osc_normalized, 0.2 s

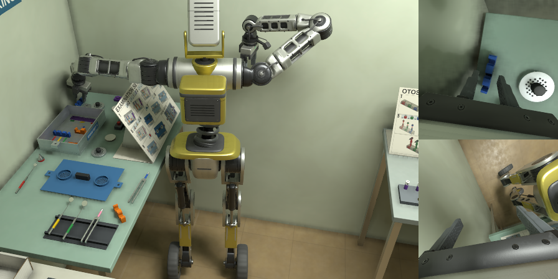R 249 -180 1134, 0 0 -100, -94 34 0, 110. L 403 683 861, 22 20 -96, -20 -95 -24, 38. Base. Camera -1548 -123 2105, 79 6 -61, 6 -100 -1

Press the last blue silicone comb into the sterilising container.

[0.000, 0.000, 0.000, 0.000, 0.000, 0.000, -1.00, 0.014, 0.009, -0.066, 0.000, 0.000, 0.000, 0.31, 0.000, 0.000, 0.000]
